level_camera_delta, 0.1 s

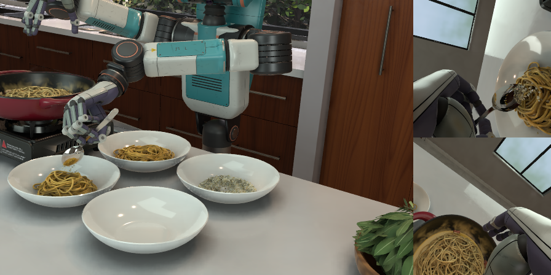R -364 183 1305, 0 100 0, -71 0 -71, 93, tips 15 -10 122, 21 103 119, 4 105 123, -13 105 119, -28 101 98. L -228 370 1006, 15 82 -55, 86 16 48, 0, tips 18 -32 104, 20 -49 108, 5 -30 90, -9 -33 101, -18 -32 71. Camera 490, 2 32 95, 100 -5 0

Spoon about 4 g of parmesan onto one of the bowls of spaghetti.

R500500500 L495496501484506495500t499499499i501504498m499495507r501504495l500500500
